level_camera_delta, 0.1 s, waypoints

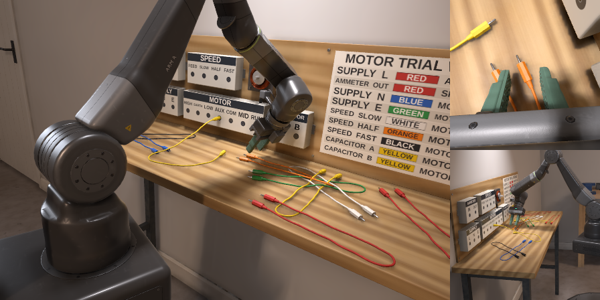R 111 325 932, -35 82 46, 79 0 61, 34. Base. Camera 1187, 2 34 94, 100 -5 0

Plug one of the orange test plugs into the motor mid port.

R494525509500501499500 B500501500
